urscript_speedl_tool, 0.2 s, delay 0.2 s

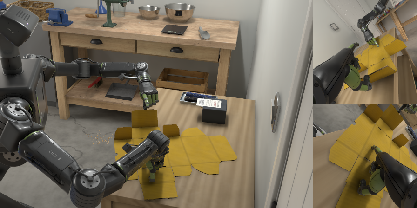R -1 875 1074, 2 99 -14, -11 14 98, 63, tips 15 17 106, 27 146 93, 6 44 74, -10 40 66, -21 39 60. L -22 790 1427, 12 89 -45, -20 46 86, 60, tips 15 -18 106, 26 -143 97, 6 -43 74, -10 -40 66, -21 -39 60. Base. Camera 871, 1 47 88, 100 -3 0

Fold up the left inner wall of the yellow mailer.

speedl(in_tool([-0.002, -0.002, 0.002, 0.00, 0.00, 0.00]), a=5) # right
rq_move(97) # right
set_thumb([0.000, 0.000, 0.000]) # right
set_index([0.001, -0.008, 0.012]) # right
set_middle([0.000, 0.000, 0.000]) # right
set_ring([0.000, 0.000, 0.000]) # right
set_little([0.000, 0.000, 0.000]) # right
speedl(in_tool([-0.002, -0.012, -0.007, -0.05, 0.01, -0.04]), a=5) # left
rq_move(92) # left
set_thumb([0.000, 0.000, 0.000]) # left
set_index([0.000, 0.000, 0.000]) # left
set_middle([0.000, 0.000, 0.000]) # left
set_ring([0.000, 0.000, 0.000]) # left
set_little([0.000, 0.000, 0.000]) # left
set_base([0.000, 0.000, 0.00])
